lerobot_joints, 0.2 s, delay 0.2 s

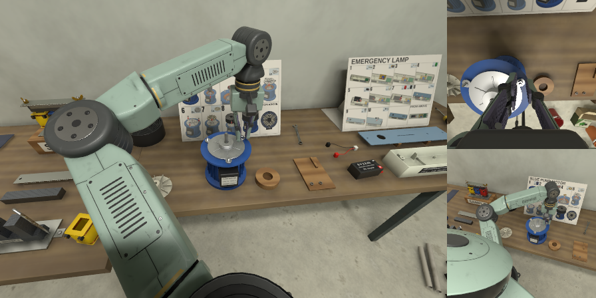R joints -61 108 75 100 70 101 120, 701 62 150, 0 0 -100, 29 -96 0, 17. Torso joints 598. Base. Camera 237 18 513, 71 16 -68, 22 -98 0
{"j1.pos": -60.6, "j2.pos": 108.0, "j3.pos": 75.1, "j4.pos": 99.6, "j5.pos": 69.5, "j6.pos": 100.9, "j7.pos": 119.6, "grip.pos": 14, "t1.pos": 597.7, "forward.pos": 0.0, "left.pos": 0.0, "turn_left.pos": 0.0}

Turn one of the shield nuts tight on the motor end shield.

{"j1.pos": -61.6, "j2.pos": 112.7, "j3.pos": 79.1, "j4.pos": 99.3, "j5.pos": 65.8, "j6.pos": 96.4, "j7.pos": 66.2, "grip.pos": 15, "t1.pos": 599.3, "forward.pos": 0.0, "left.pos": 0.0, "turn_left.pos": 0.0}
